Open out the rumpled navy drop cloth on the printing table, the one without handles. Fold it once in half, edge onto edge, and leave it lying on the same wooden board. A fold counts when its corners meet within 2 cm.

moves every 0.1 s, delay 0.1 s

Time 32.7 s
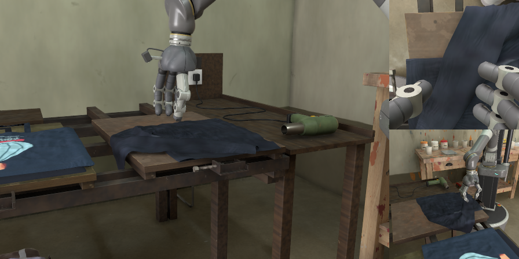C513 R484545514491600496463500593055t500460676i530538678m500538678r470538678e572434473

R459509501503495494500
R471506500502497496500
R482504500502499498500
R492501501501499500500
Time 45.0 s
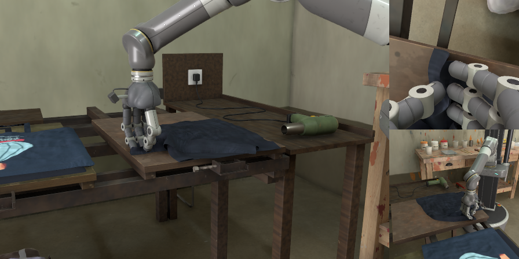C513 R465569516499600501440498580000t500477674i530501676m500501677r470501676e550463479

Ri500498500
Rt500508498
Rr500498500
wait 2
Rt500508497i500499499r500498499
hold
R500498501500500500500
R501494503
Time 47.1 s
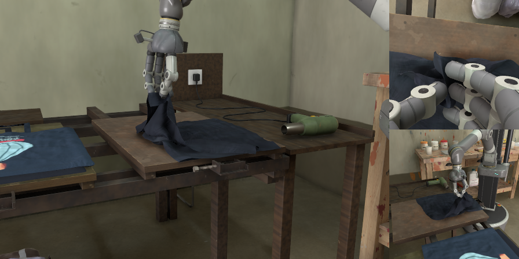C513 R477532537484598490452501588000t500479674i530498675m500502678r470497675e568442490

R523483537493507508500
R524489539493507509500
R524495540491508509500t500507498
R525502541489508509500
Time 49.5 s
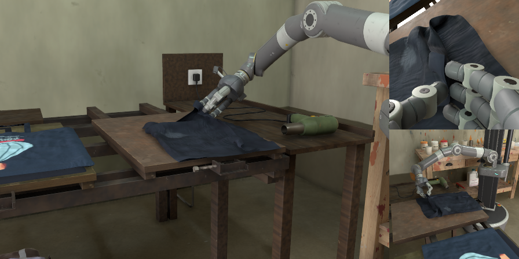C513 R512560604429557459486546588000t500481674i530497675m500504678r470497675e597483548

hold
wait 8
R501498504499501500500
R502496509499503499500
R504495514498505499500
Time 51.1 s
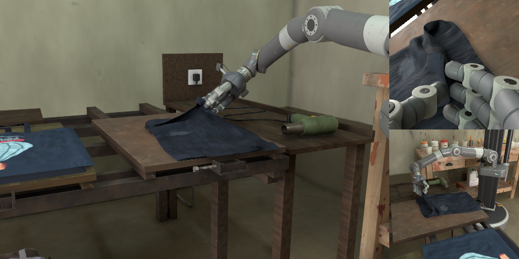C513 R515557612427558464496550587000t500481674i530497675m500504678r470497675e598486550

R507511513498506499500
R506512509498504499500
R505509507499503500500
R503505504500502500500
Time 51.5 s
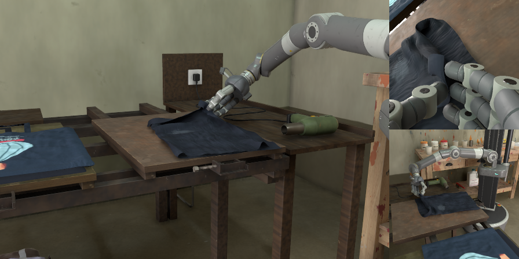C513 R518562618425558467503553585000t500481674i530497675m500504678r470497675e600491552

hold
hold
hold
hold
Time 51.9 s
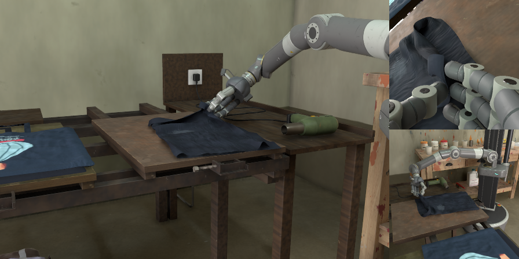C513 R518562619425558468505553585000t500481674i530497675m500504678r470497675e601491552

hold
hold
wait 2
R499500500504499497500
R498500500509497494500
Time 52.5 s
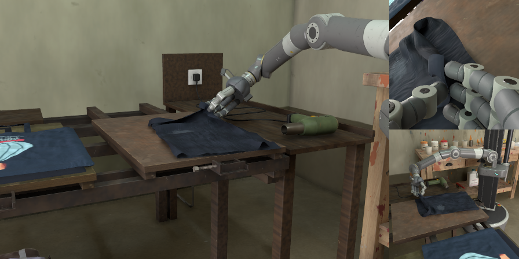C513 R518562619425558468505552585000t500481674i530497675m500504678r470497675e601491552

R498499499513496492500
R498499499515496490500
R498499499516496490500
R497500499516495490500
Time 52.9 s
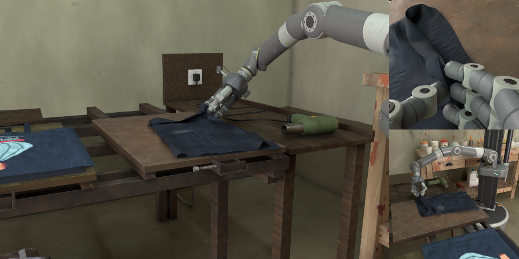C513 R517563619433571476505536593000t500481674i530497675m500504678r470497675e596481548

R498500500516495489500
R498500499516496489500
R497500498515496490500e481479479
R498501499512497492500
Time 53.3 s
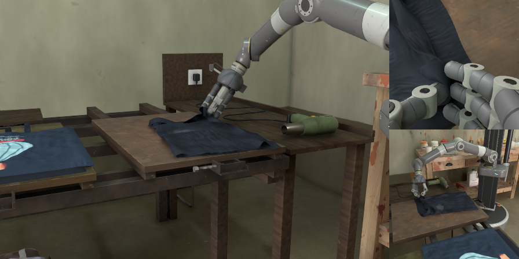C513 R517563619446584491502512599000t500481674i530497675m500504678r470497675e590470540

R499504500507498495500
R500505501
R500504500
hold
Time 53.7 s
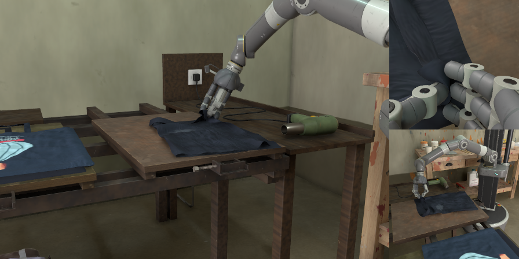C513 R516565619453588499499500600000t500481674i530497675m500504678r470497675e585467535

hold
hold
hold
R500500500
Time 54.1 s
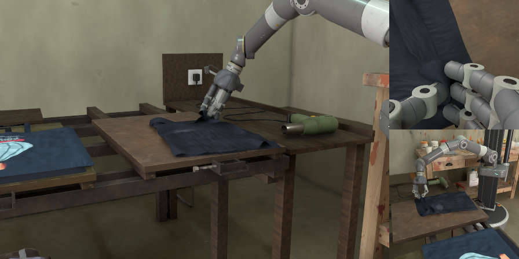C513 R516565619453588499499500600000t500481674i530497675m500504678r470497675e585467535

hold
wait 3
R500502500
R500504500
R500504501
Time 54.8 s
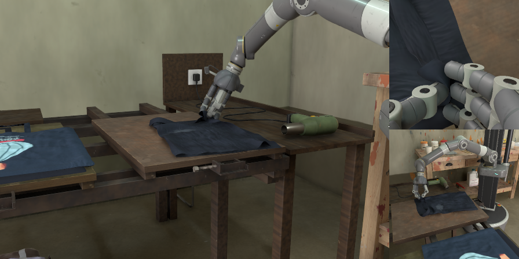C513 R516566619453588499499500600000t500481674i530497675m500504678r470497675e585467535

R500505500
hold
R499504499500500501500
R495503497500500504500
R490503494500500507500
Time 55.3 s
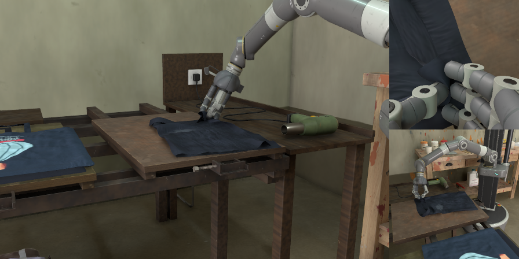C513 R516566619453588500499500600000t500481674i530497675m500504678r470495674e585467536

R487502492500500509500
R486501492499500511500
R486501492499500511500
R486501492500500511500
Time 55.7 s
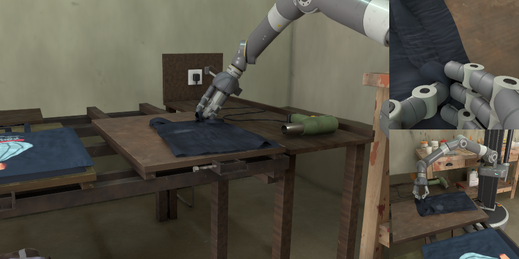C513 R511565617443582499499500600000t500481674i530497675m500504678r470494673e588465537

R486500491500500511500
R487500492500500510500
R488500493500500509500
R489500494500500508500
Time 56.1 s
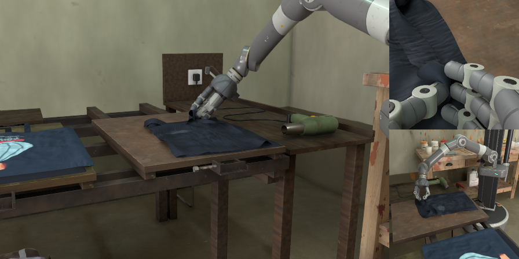C513 R505565613430571499499500600000t500481674i530497675m500504678r470495674e593464539

R494500497500500505500
hold
Rt500505498i500501501m500493497
Rt500501500i500502502m500495499r500504503
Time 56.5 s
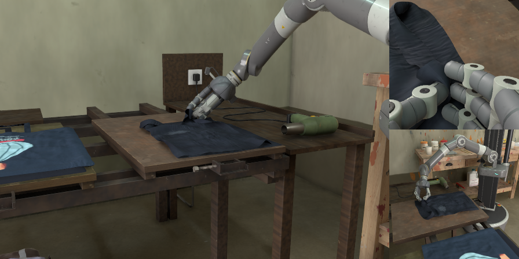C513 R503564612426567499499499600000t500481674i530497675m500504678r470495674e594465540

Rt500501500i500503502m500496499
Rr500504502
Rt500503499i500499500m500495498r500503501
R500499500t500505498i500498499m500494497r500502501
R499494498499500500500t500506498r500501501
R499489495499500499500t500505498
R498482493498499498500t500501500i500502501m500496498r500502501
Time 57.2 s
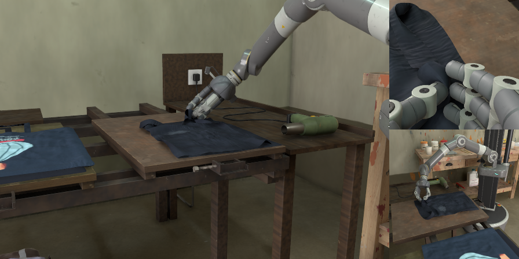C513 R502563612426567499499500600000t500480674i530498676m500503678r470498676e594464539

R498477492498499497500
R499476491498499497500
R499475490498499497500
R498472488499499495500
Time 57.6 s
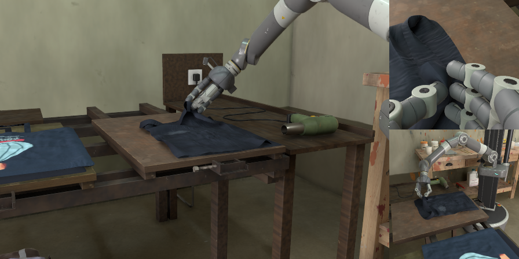C513 R502554608428570496498503600000t500480675i530500677m500503678r470499677e593458535

R498467487499498494500t500502499i500499500
R498464485499497494500
R499464487500498493500t500503499m500495498r500499500
R498464485500498493500t500505498i500499499r500499499
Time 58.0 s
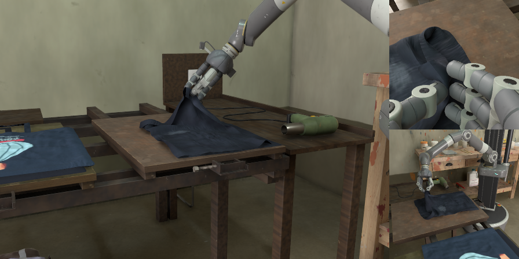C513 R501540602434575494496505600000t500480675i530499677m500503678r470499677e592449528

R498464484499498493500t500506498i500498499m500494497r500498499
R499465486499498493500t500507498i500498499m500493497r500498499
R498466487499498494500t500508497i500498499r500498499
R498474489499498495500
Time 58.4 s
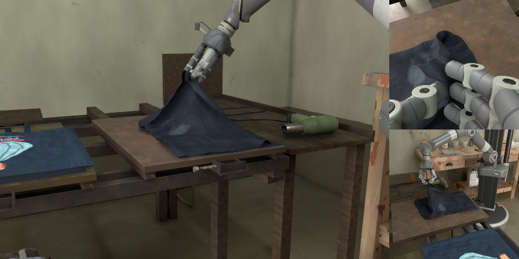C513 R501525596443581492494506600000t500480674i530498676m500503678r470498676e590443520

R499483493499498496500
R499492497
Rt500504499i500501501m500494498r500501501
R500500500t500501499i500503501m500496498r500503501
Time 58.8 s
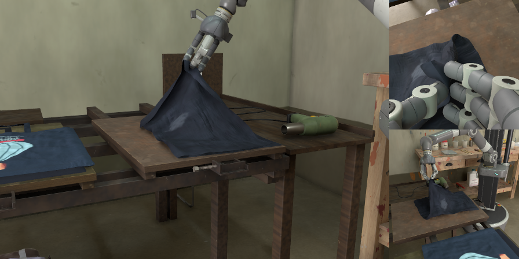C513 R501516592448585490492507599000t500481674i530497675m500504678r470497675e589441517

hold
hold
Rt500502500
hold
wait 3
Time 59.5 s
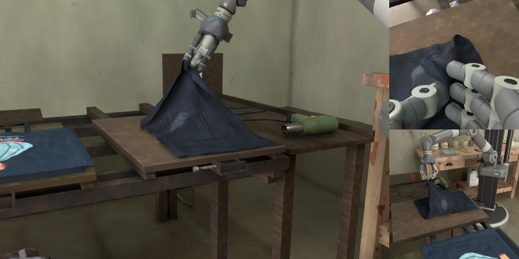C513 R501516592447584489492507599000t500480675i530500676m500504678r470500676e589441517

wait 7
R502504504500501501500
R504508510498501503500
R506514517497501505500
R508519521496501506500
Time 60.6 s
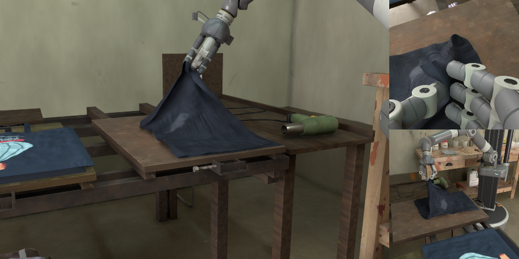C513 R502519595445583488492509599000t500480675i530500676m500504678r470500676e589442519

R509521522495501507500
R508522523495502508500
R508524521496502507500
R507524518496501507500t500503499i500499500m500495498r500499500
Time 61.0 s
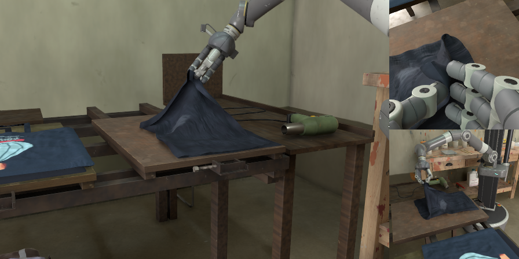C513 R505528605437576484493515599000t500480675i530500676m500504678r470500676e592451529

R506523516496501506500t500501499i500500501m500496498
R505523514497502505500
R504523511497501504500
R504522510497501504500
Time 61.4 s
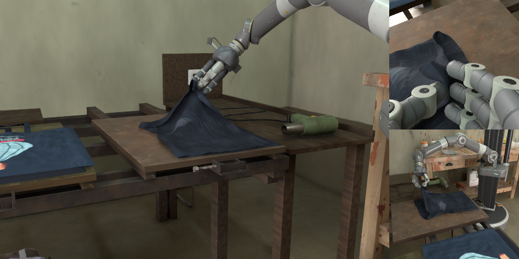C513 R507539612430569481494520598000t500480674i530500677m500503678r470499676e595461538

R504523510497501504500r500501501
R504524509497501504500
R503524508498501504500i500500499
R504524508498501504500
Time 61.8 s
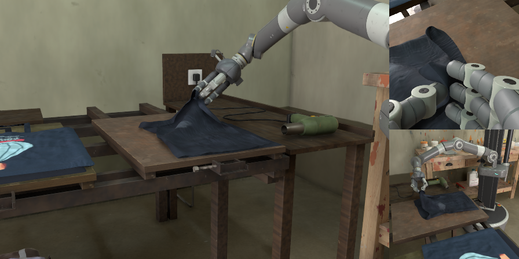C513 R509549616426564478493525597000t500480674i530500677m500503678r470500677e597471544

R504524508497501504500
R503523508497501504500
R502519507498501503500
R502514505499501503500
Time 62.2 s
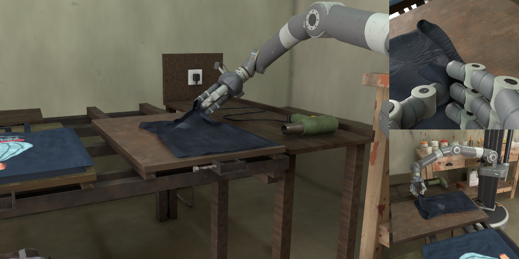C513 R510560620422559477493528596000t500480674i530500676m500503678r470500677e599485550

R501508502
hold
hold
hold
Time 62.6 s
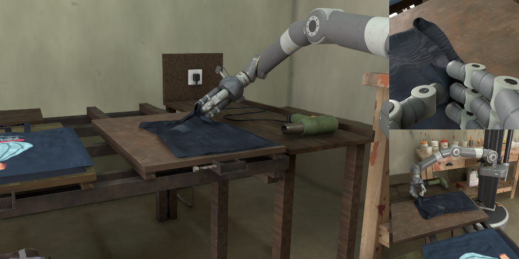C513 R511562620421557477493529596000t500480674i530500676m500503678r470500677e600487551

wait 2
R501499500
R501498500499500499500t500499500i500506501m500503499r500506500
R500497501t500496501i500516501m500514500r500514500
R500497500t500493502i500517501m500518500r500521501
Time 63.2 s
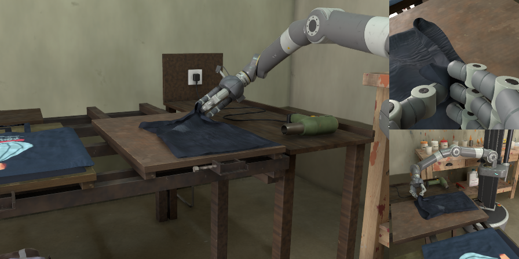C513 R511561620422558477493529595005t500479674i530506677m500507677r470505677e600487551

R501497500i500515500m500515500r500515500
R501496500i500514501m500512501r500513501
R502496500
R505494501501500499500
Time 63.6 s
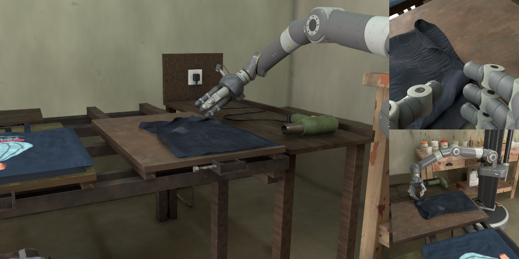C513 R511560620422558476493530595026t500473676i530522678m500523678r470522678e600487551

R511488501502500499500t500499500i500502500m500501500
R515483501503499498500r500501500
R517481499504499498500
R516482495505499496500
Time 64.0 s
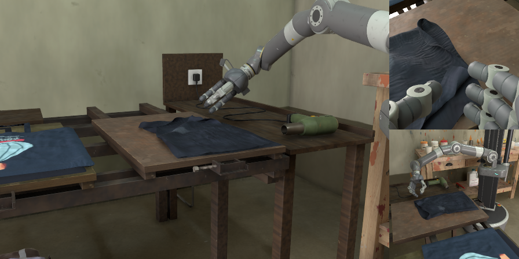C513 R516555621423560478493526596029t500473676i530526678m500525678r470525678e602480550

R516481490510496491500
R516481485514493485500
R515481480516492482500
R514482479516493482500
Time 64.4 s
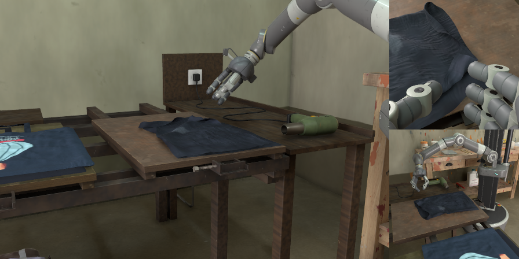C513 R524547616435574485490511599029t500472676i530526678m500525678r470525678e602462542

R512486483513494486500
R508491489508496490500
R504497495504498495500
R500499498
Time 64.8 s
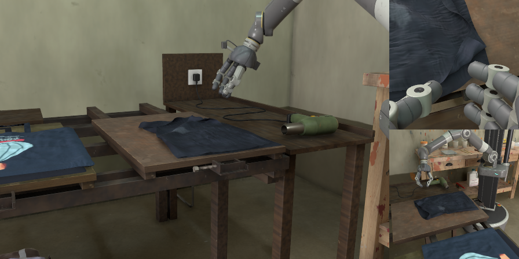C513 R529542610450586495484496599029t500472676i530526678m500525678r470525678e598446529

R500500500500499499500
hold
hold
R494503499502500497500
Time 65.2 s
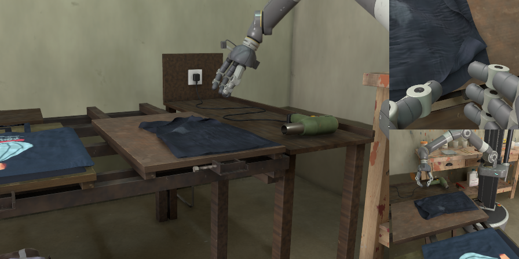C513 R529542610451587495482496598029t500472676i530526678m500525678r470525678e598446528

R487508499506500493500
R474515498511500487500
R464520497515500481500
R457523496518500478500
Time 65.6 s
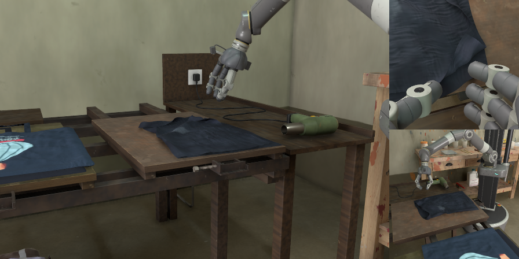C513 R521547610464593505481488597029t500472676i530526678m500525678r470525678e590447525

R457524497519500479500e445529471
R467523498515500484500e458529477
R480522499510500490500e472524486
R491522500505500495500
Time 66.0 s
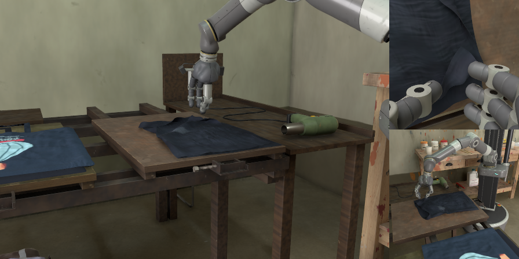C513 R506559609491596528475471592029t500472676i530526678m500525678r470525678e566461513

R497523501
R501516507
R503507513
R504501517
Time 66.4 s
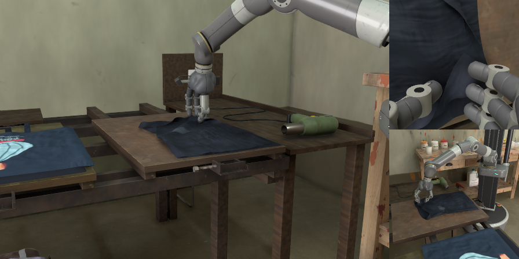C513 R505565611492595529475470592029t500472676i530526678m500525678r470525678e564466514

R504501518
R504500518
R504500518
R504499518
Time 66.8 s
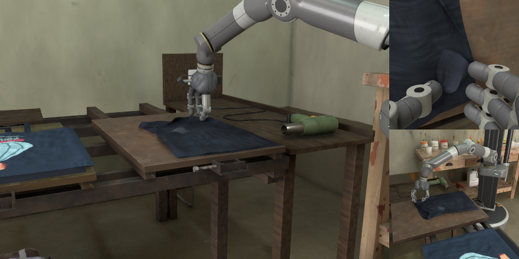C513 R507566619492595529475470592029t500472676i530526678m500525678r470525678e566471520

R504500519
R504500519501500501500
R505500518502500502500
R504499518502499503500
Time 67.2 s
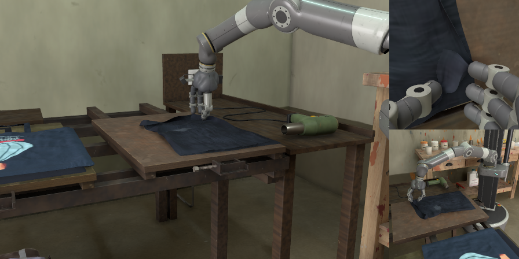C513 R509566627491595530475469592030t500472676i530526678m500525678r470525678e568478526

R504499518502499503500
R504500519503500504500t500500499
R505499518503500504500
R505499518502500504500
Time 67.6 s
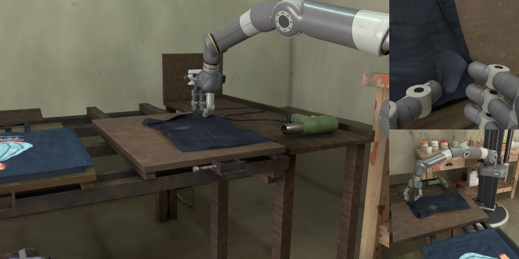C513 R511565635486593533476465590030t500472676i530526678m500525678r470525678e571481531

R504500518502500503500
R504498517502500503500
R504494515502499503500
R506483508
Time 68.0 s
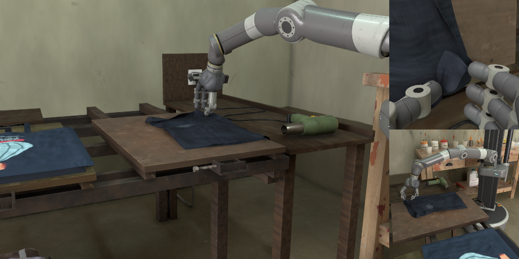C513 R513564643482592535477461589030t500472675i530526678m500525678r470525678e575484535

R508471499499500501500t500501501
R511470481493498501500t500500501
R516478465486495501500
R519484456482494501500
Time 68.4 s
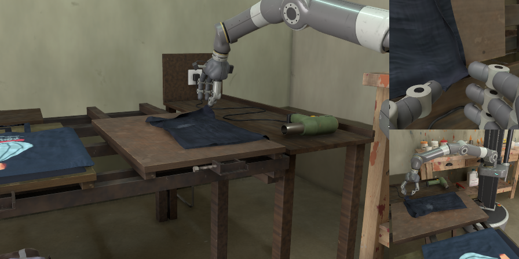C513 R517554639479594529476467591029t500472676i530526678m500525678r470525678e578476534

R519485454481494501500
R518487456482494501500
R516489460483495501500
R512492471487496500500
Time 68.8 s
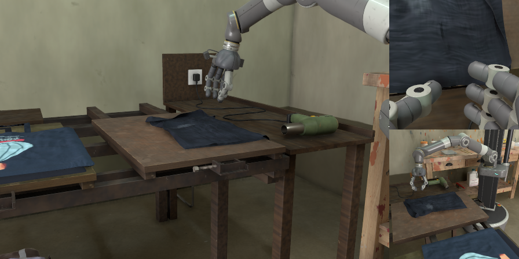C513 R525548619476597502468490594030t500472676i530526678m500525678r470525678e585461532

R507495482491497500500
R503499490
R502500497
hold
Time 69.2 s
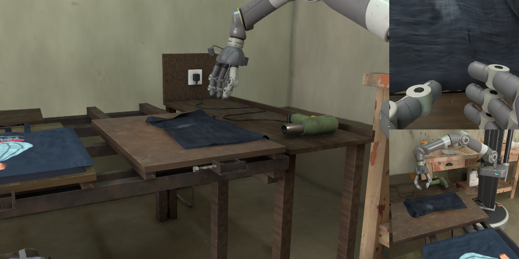C513 R527546612475597491465499594030t500472676i530526678m500525678r470525678e588458532

hold
R498501495500500499500
R495502488501500499500
R489503477503500499500
